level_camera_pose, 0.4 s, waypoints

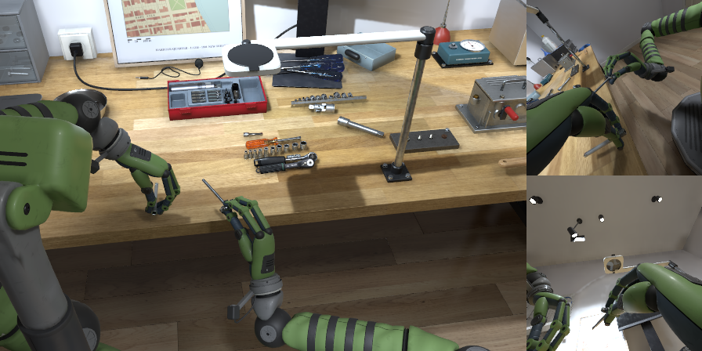R -67 756 753, -57 -25 78, 45 -89 4, 6, tips 15 31 147, 23 54 144, 6 51 144. L -227 775 781, -1 100 -2, -99 -1 -12, 5, tips 14 -32 146, 23 -53 144, 6 -52 144. Camera 1628, 0 66 75, 100 0 0
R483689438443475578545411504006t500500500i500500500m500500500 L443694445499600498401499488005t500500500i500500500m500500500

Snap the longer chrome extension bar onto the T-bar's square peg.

R479687442454474585544410497000t503512499i498488495m500499500 L443690446498600495411496455000t502486499i498510496m500506497
